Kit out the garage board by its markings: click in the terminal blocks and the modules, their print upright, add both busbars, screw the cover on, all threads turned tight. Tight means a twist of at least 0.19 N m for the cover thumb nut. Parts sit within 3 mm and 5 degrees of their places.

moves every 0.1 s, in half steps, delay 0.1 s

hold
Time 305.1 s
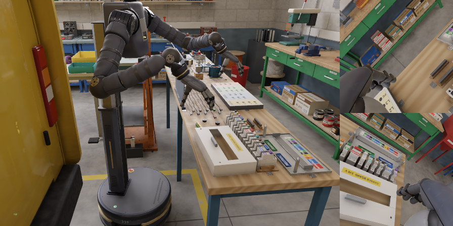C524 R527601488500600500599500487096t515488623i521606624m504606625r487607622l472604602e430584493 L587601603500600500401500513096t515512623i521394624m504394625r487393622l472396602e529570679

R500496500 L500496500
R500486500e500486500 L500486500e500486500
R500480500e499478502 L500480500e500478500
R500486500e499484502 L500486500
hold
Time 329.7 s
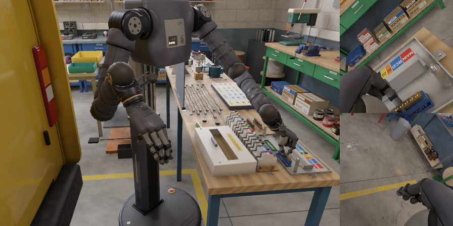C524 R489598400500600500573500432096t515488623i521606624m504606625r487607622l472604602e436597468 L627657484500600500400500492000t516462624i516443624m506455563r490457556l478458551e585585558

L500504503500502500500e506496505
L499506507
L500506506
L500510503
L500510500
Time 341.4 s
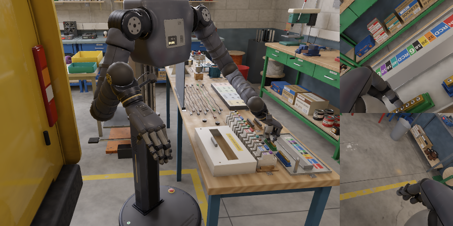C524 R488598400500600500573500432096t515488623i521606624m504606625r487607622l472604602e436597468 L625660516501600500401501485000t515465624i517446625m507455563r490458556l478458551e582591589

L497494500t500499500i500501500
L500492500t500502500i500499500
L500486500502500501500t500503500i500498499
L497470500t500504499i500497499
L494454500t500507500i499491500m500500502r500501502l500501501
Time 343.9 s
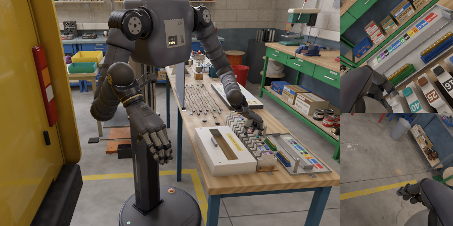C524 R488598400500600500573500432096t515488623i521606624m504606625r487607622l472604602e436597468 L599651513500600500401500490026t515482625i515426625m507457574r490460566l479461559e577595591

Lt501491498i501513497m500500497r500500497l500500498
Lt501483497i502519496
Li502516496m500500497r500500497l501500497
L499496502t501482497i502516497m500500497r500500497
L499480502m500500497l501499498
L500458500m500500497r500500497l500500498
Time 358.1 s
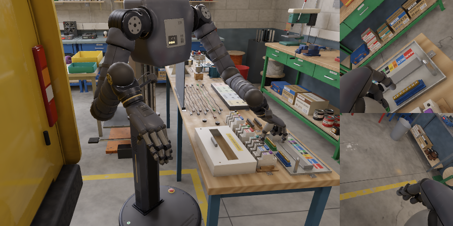C524 R488598400500600500573500432096t515488623i521606624m504606625r487607622l472604602e436597468 L608640479500600500401500490052t515499624i515408625m507456574r490460566l478460558e576591557

L483506477499500502500
L495504493
L500502500
hold
hold
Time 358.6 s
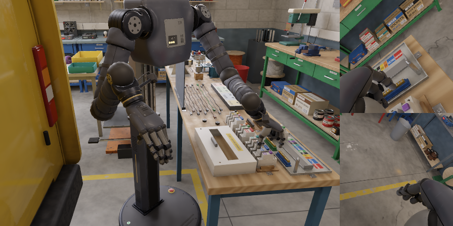C524 R489598400500600500573500432096t515488623i521606624m504606625r487607622l472604602e436597468 L603640472500600500401500490052t515499624i515408625m507456574r490460566l479461559e573590550

L500510500t500491500i500509500
L499528502t500489500i500512500
L497540503t500489500i500511500
L500544503498498499500t500490500i500511500
L502538501t500490500i500510500
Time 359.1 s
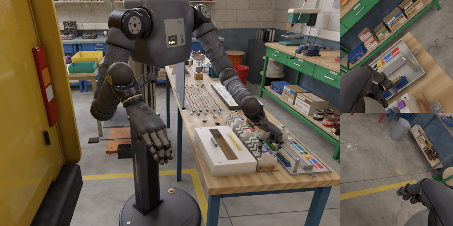C524 R488598400500600500573500432096t515488623i521606624m504606625r487607622l472604602e436597468 L603646472499600500401499490037t515489625i515418626m507456574r490460566l479461559e572590550

L500526500t500491500i500505500
L498512499t500502500i500502500
Lt501498499i501507499m500500499r500500499l500500499
Lt502491498i502514497m500500497r500500497l500500498
Lt502484497i502517496l501500497
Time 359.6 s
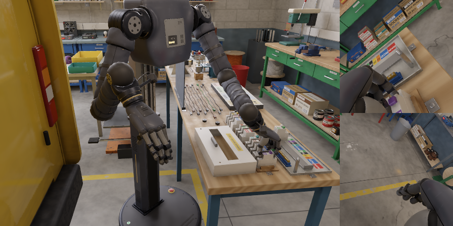C524 R488598400500600500573500432096t515488623i521606624m504606625r487607622l472604602e436597468 L603651472500600500401500489026t514483625i515427626m507456574r490460566l479461559e570591550

Lt501484497m500500497r500500497
L500486503t501482496i501516496m500500497r500500497l501499497
L500462503t501482497m500500497r500500497
L500432500i502517496m500500497r500500497l500500498
L501406498m500500497r500500497l500500498
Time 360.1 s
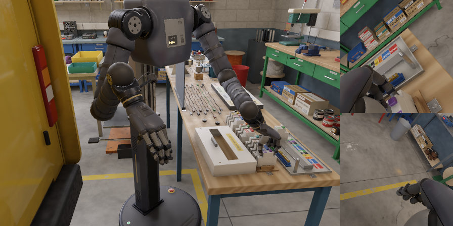C524 R488598400500600500573500432096t515488623i521606624m504606625r487607622l472604602e436597468 L603648472500600500401500489024t515482624i515429625m507456569r490460561l479460555e571591550

L506398508e530484505
L514406520m500500497r500499498l500499498e536484513
L532444543e534494534
L552494565e532504561
L562528582m500499498r499499499l500499499
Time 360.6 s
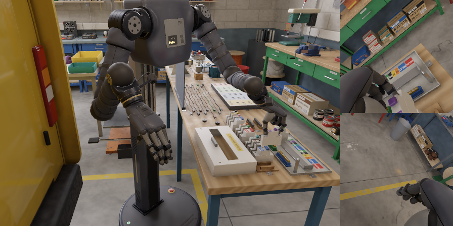C524 R488598400500600500573500432096t515488623i521606624m504606625r487607622l472604602e436597468 L607625477500600499401500489024t515482624i515429625m507456565r491459558l479460552e579588555

L565536584
L563534583
L562534582r500499499l500499499
L562536582e519490577
L562536582e519486574
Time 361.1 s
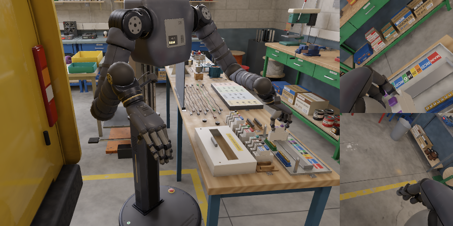C524 R489598400500600500573500432096t515488623i521606624m504606625r487607622l472604602e436597468 L624634500500600500401500489025t515482624i515429625m507455563r490458557l478458551e584590577

L563534583e514486567
L562534582e509486563
L548536564e505490546
L527540539e500498521
L511530515
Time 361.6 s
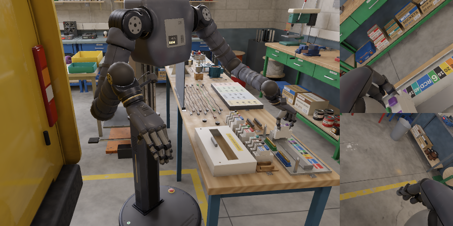C524 R489598400500600500573500432096t515488623i521606624m504606625r487607622l472604602e436597468 L640644521500600500401500489024t515482624i515429625m507455563r490458556l478458551e588586595

L502512504
hold
hold
hold
L500500503
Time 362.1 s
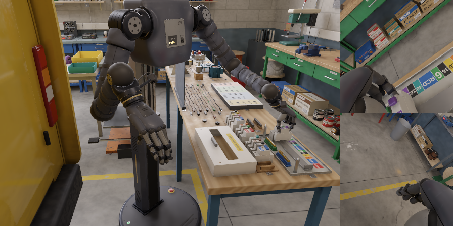C524 R488598400500600500573500432096t515488623i521606624m504606625r487607622l472604602e436597468 L641648523500600500401500489024t515482624i515429625m507455563r490458556l478458551e587586595

L498504506t500483497r500499499
L498506509
L498506509502500501500
L499506504
L499510502
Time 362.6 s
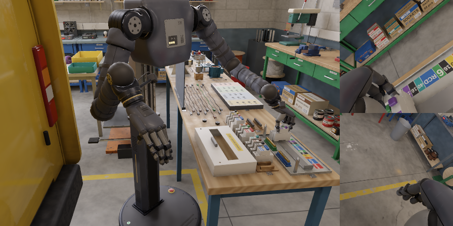C524 R488598400500600500573500432096t515488623i521606624m504606625r487607622l472604602e436597468 L641649525500600500401500489025t514482624i515429625m507455563r490457555l478458550e587586597

L500512500
L499512502
L497510503
L497514503
L497518503
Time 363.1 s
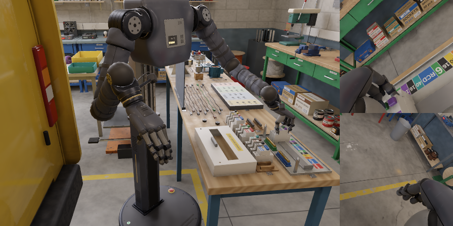C524 R488598400500600500573500432096t515488623i521606624m504606625r487607622l472604602e436597468 L641651525500600500401500489025t514482624i515429625m507455563r490457555l478458550e586587596

L496522505
L496526505
L495530506
L495532506
L492536506
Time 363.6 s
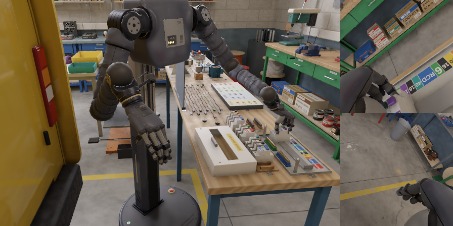C524 R488598400500600500573500432096t515488623i521606624m504606625r487607622l472604602e436597468 L641652525501600499401501489024t514482624i515429625m507455563r490457555l478458550e586587596

R506500500 L492538506
L506502500500500500500
L506502500
hold
Lt503482497i502515497
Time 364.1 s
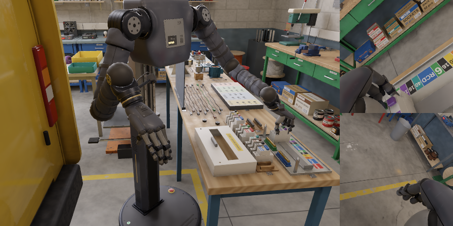C524 R488598400500600500573500432096t515488623i521606624m504606625r487607622l472604602e436597468 L641652524501600499401501489025t513483624i515430625m507455563r490457555l478458550e586588596

hold
hold
L500502500i502513497
L500496500t501492499i501506499
L500494500t500501500i500499500
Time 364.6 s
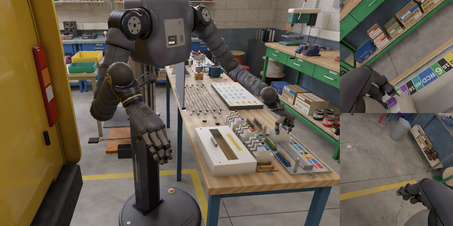C524 R488598400500600500573500432096t515488623i521606624m504606625r487607622l472604602e436597468 L641652524501600499401501489025t514483624i515430625m507455563r490457555l478458550e586588596

L500488500t500502500i500498500
L496468505t500503500i500497500
L488452514t500504500i500497500
L466460540t500508500i500489500m500501504r500501502l500501501
L445474564t501515500i500482500m500500506r500502506l501502505e490480576
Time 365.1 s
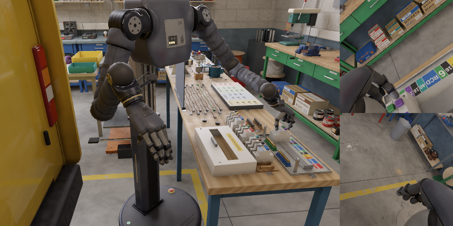C524 R488598400500600500573500432096t515488623i521606624m504606625r487607622l472604602e436597468 L640646526501600499401501489031t514486624i515426625m507455563r490457555l478458550e586586599

L435486576t501510500i500484500m500500506r500501504l500502504e485474585
L432494579500500503500m499500506r500501507l501502506e481472584
L431498578m499501505e480468582
L431498578m500501504r500501505l501501504e481462578
L432498576m500500502e482454574
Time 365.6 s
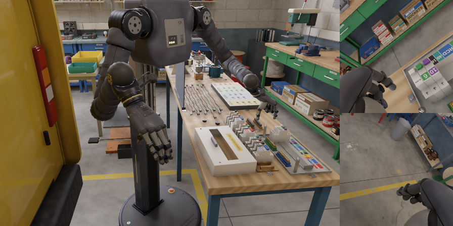C524 R488598400500600500573500432096t515488623i521606624m504606625r487607622l472604602e436597468 L623642545500600499401500489051t515499624i515408626m506456572r490459563l479461557e582579621

L432498576
L432498579502502501500
L432498579
L432498576
L436498572e503434537
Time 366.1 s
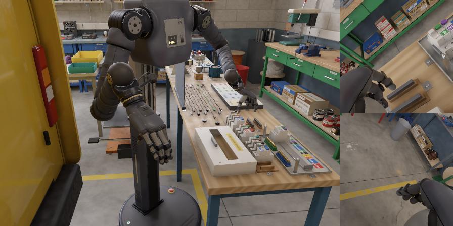C524 R488598400500600500573500432096t515488623i521606624m504606625r487607622l472604602e436597468 L604641567500600499401500490051t515499624i515408625m506456574r490460566l479461559e577564640

L452498556
L468498538
L483500520
hold
hold
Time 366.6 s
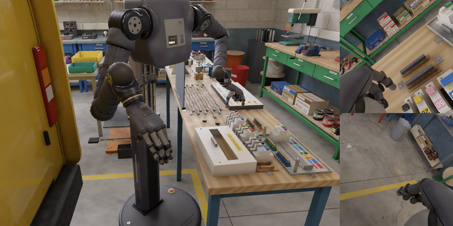C524 R488598400500600500573500432096t515488623i521606624m504606625r487607622l472604602e436597468 L592640580500600499401500490051t515499624i515408625m506456574r490460566l479461559e578552647

L500500500
L500502500t500496500i500504500
L499518502t500488500i500511500
L499534502i500511500
L499544502503498500500t500489500i500511500
L500544500t500490500i500512500
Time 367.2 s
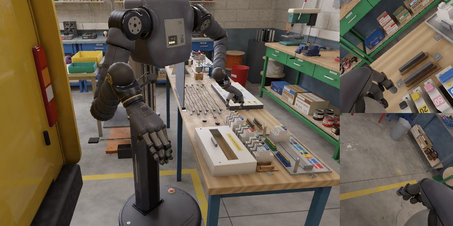C524 R488598400500600500573500432096t515488623i521606624m504606625r487607622l472604602e436597468 L592644580500600500401500490038t515490625i515417626m506456574r490460566l479461559e576555647

L500532500t500491500i500505500
L500520500t500497500i500505500
Lt500501499i500504499
Lt501495499i501511498m500500499r500500498l500499499
Lt502487498i502516497m500500497r500500497l500500497
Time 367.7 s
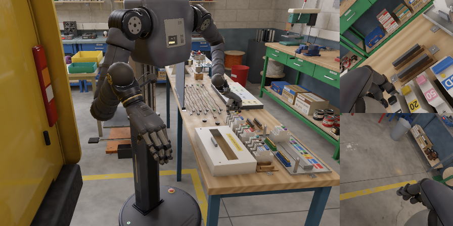C524 R488598400500600500573500432096t515488623i521606624m504606625r487607622l472604602e436597468 L592652580500600501401500489026t515482624i515426626m506456574r490460566l479461559e572561646

Lt502483497i502516496m500500497l501500497
L500496500t502482496i502517496m500500497r500500497l501500497
L500478500t501482496m500500497r500500497
L500454500m500500497l500500498
L500426500m500500497r500500497l500500498e540440505
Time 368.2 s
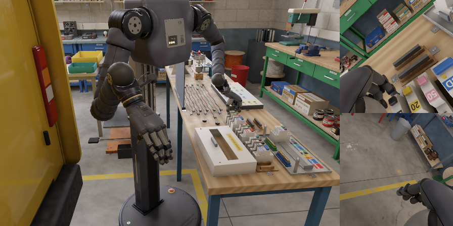C524 R488598400500600500573500432096t515488623i521606624m504606625r487607622l472604602e436597468 L592650580500600501401500489024t515481624i515429625m506456570r490460562l479461555e572560646

L500404500e555420500
L506398492m500500497r500499497l500499498
L514408480
L536440455m500500497
L554476431m500499498r499499499l500499499
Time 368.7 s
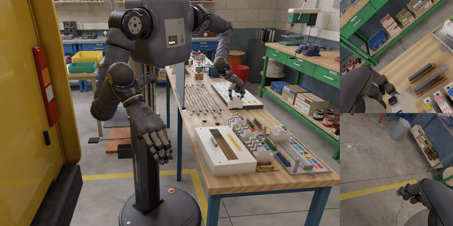C524 R489598400500600500573500432096t515488623i521606624m504606625r487607622l472604602e436597468 L593626578500600501401500489024t515481624i515429625m506456565r491459558l479460552e585541645

L563498420
L564504416
L566506414m500499499r500499499l500499499e502596433
L564504413e515576424
L564504413
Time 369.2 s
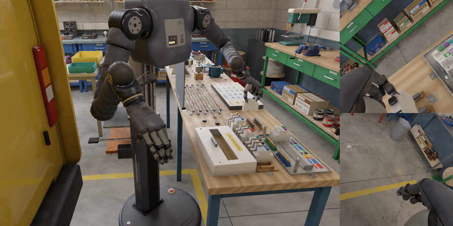C524 R489598400500600500573500432096t515488623i521606624m504606625r487607622l472604602e436597468 L610624557499600501401500489024t515481624i515429625m506455563r490458557l478459551e583566634

L564504416
L565502418
L565502418
L563504417
L565508418e523512412
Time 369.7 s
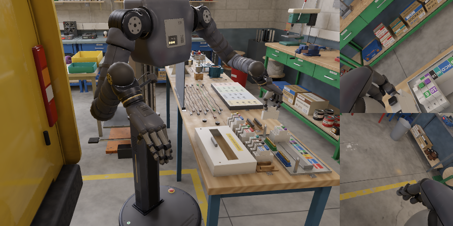C524 R488598400500600500573500432096t515488623i521606624m504606625r487607622l472604602e436597468 L628625534499600501401499489025t515481624i515429625m506455562r490458556l478458551e588581610

L558524429
L548546444
L526574475
L507590504
L500580516
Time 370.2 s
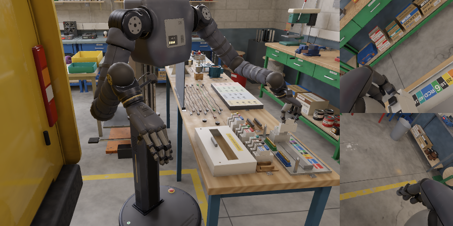C524 R489598400500600500573500432096t515488623i521606624m504606625r487607622l472604602e436597468 L642635517499600502401499489025t515481624i515429625m506455562r490458556l478458551e590584590

L498556514
L498528506
hold
hold
hold
